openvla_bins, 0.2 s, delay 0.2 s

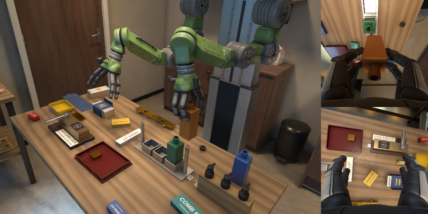R -266 -80 1065, -40 90 16, -78 -43 45, 126, tips 18 -74 147, 18 74 147, -18 74 147, -18 -74 147. L 105 24 837, 12 94 32, 73 -30 61, 44, tips 18 30 146, 18 -30 146, -18 -30 146, -18 30 146. Base. Camera 1496, 3 -88 -47

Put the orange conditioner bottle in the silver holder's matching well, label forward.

128 128 128 128 128 128 255 128 128 128 128 128 128 128 128 128 128 128 128 104 139 151 128 127 128 59 128 128 128 128 128 128 128 128 128 128 128 128 128 128 128
